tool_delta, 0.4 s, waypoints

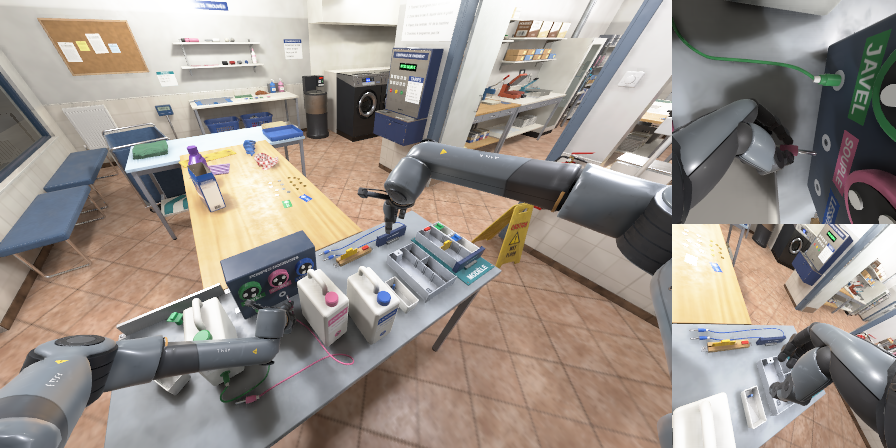R 158 419 514, 1 100 0, 28 0 96, 34, tips 17 22 124, 26 72 124, 6 72 124, -13 40 67. L -168 749 437, 22 39 89, 20 -91 36, 1, tips 15 -34 124, 24 -57 125, 6 -45 63, -14 -43 56. Base. Camera 1687, 0 63 77, 100 0 0

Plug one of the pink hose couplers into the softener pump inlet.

R500500500500500500499t500499499i500500500m500500500r500500499 L501499503499499499499t508488497i499512496m500500501r500500500 B500500500
